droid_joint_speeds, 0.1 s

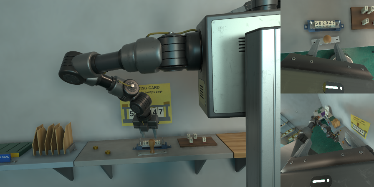R joints 143 37 -108 138 -1 -2 -37, 320 36 589, 7 95 -29, 98 -13 -18, 110. L joints 85 76 -122 135 -30 -44 -67, 406 376 103, 52 -9 -85, -18 -98 0, 48. Torso joints 837. Base. Camera -656 280 451, 98 12 -13, 11 -99 -7

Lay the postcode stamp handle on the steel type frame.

[0.00, 0.00, 0.00, 0.00, 0.00, 0.00, 0.00, 0.00, -0.26, -0.19, 0.01, -0.27, 0.34, 0.01, -0.21, 0.56, 0.000, 0.000, 0.000, 0.00]
